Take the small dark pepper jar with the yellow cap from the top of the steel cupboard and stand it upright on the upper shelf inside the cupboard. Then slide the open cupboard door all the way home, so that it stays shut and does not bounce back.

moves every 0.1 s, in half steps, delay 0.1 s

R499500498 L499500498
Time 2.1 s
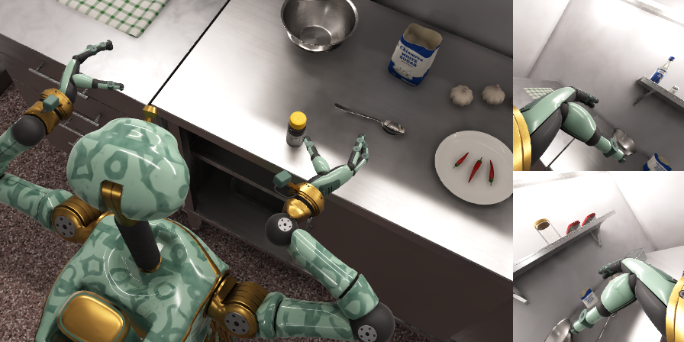C562 R544724384502511599600494498080t513490603i518589604m503590605e555736304 L439724425594510532532508405081t513510603i518411604m503411605e370765383

R499506504496498501500
R500526527484496501500
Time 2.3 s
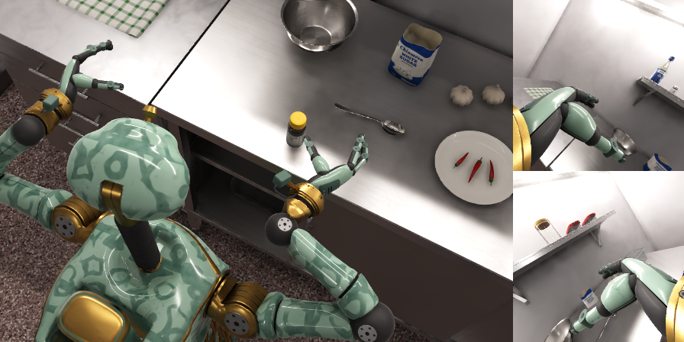C562 R543724384502511599600494499080t513490603i518589604m503590605e555736304 L439724425594510532532508405081t513510603i518411604m503411605e370765383

R499562565464490498500
R494604596448482499500 L501500498
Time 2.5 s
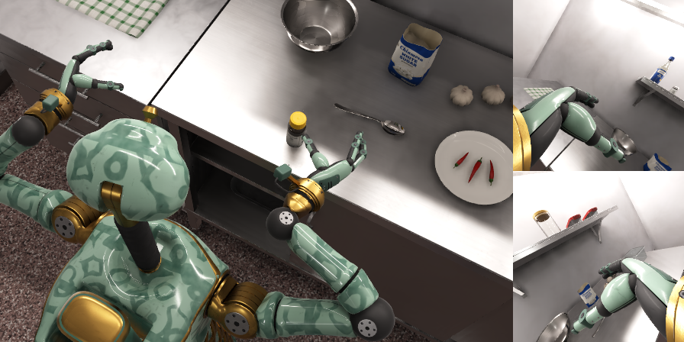C562 R543729389500520598600494501080t513490603i518589604m503590605e555735306 L439724425594510532532508405081t513510603i518411604m503411605e370765383

R490640605437478498500
R487660596434476497500 L499500498
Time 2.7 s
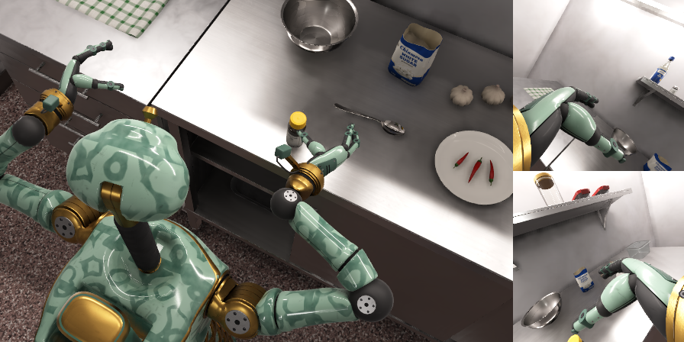C562 R542742401493541591599495510080t513490603i518589604m503590605e555733313 L439724425594510532532508406081t513510603i518411604m503411605e370765383

R484654572443478496500
R486624544457482496500
